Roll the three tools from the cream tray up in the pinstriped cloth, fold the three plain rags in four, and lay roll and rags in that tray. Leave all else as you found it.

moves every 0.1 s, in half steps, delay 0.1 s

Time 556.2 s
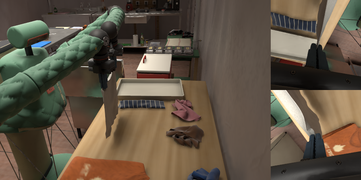C527 R458611473500600499590499457002e385583374 L464611536502598521400500509002e460554651

R425504508e469512484 L425504508
R430504509e472514484 L430506506
R444506508e479514488 L442508507
R458510507e486514491 L458512507
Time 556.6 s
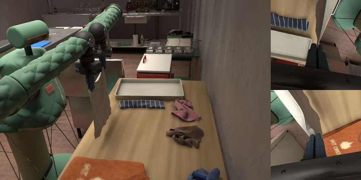C527 R444612474501600499590499457002e378585371 L449612538502598521400500509002e458552652

R486520504e498512496 L489520504
R514532502 L513530500
R534538500 L533538498
R541536498 L541538498498500499500
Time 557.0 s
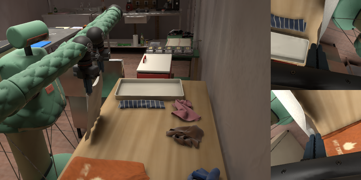C527 R445619474500600499590500457002e379587371 L451619537501598521400500509002e460555651

R544532497 L544534500
R544528497 L544528500e518526494
R544526497 L545526499e518524491
R547526497 L547528497
